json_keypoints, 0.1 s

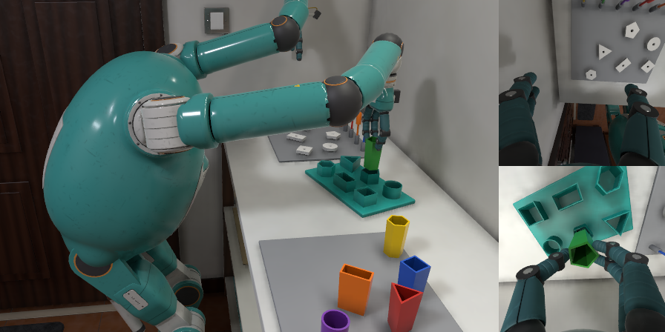R 586 -62 979, 1 0 -100, 1 100 0, 30, tips 0 -24 145, 12 23 146, -12 23 146. L 475 417 1109, 0 0 -100, 0 -100 0, 126, tips 0 75 145, 12 -74 147, -12 -74 147. Base. Camera 113 -1094 1434, 13 89 -44, 99 -14 1
{"right": {"points": [584.8, -61.1, 1099.1, 585.4, -86.5, 979.2, 585.9, -36.6, 979.1], "thumb": [0.0, -23.6, 145.2], "index": [11.5, 23.3, 146.2], "middle": [-11.5, 23.4, 146.3]}, "left": {"points": [475.2, 417.0, 1229.1, 475.1, 343.9, 1109.1, 475.0, 490.0, 1109.1], "thumb": [0.0, 75.2, 145.4], "index": [11.5, -74.1, 146.5], "middle": [-11.5, -74.1, 146.5]}, "base": [0.0, 0.0, 0.000]}

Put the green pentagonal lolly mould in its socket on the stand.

{"right": {"points": [585.2, -61.1, 1083.6, 585.9, -79.0, 963.7, 586.2, -44.0, 963.6], "thumb": [0.0, -12.9, 141.9], "index": [11.5, 13.7, 143.5], "middle": [-11.5, 13.8, 143.6]}, "left": {"points": [475.3, 417.0, 1229.0, 475.2, 344.0, 1109.0, 475.2, 490.1, 1109.0]}}
